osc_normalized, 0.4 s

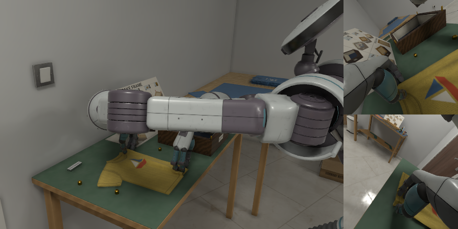R 528 145 29, -1 0 -100, -17 98 0, 27, tips 21 34 153, 30 81 155, 5 81 154. L 818 189 30, 1 -1 -100, -17 99 -1, 27, tips 22 -35 153, 30 -81 155, 6 -82 155. Base. Camera -72 1013 637, 58 -74 -34, -78 -62 3

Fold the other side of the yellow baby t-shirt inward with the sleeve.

[-0.001, 0.028, 0.193, 0.000, 0.000, 0.000, 0.55, 0.000, 0.000, 0.000, 0.000, 0.000, 0.000, 0.000, 0.000, 0.000, -0.005, 0.030, 0.192, 0.000, 0.000, 0.000, 0.55, 0.000, 0.000, 0.000, 0.000, 0.000, 0.000, 0.000, 0.000, 0.000, 0.000, 0.000, 0.000]
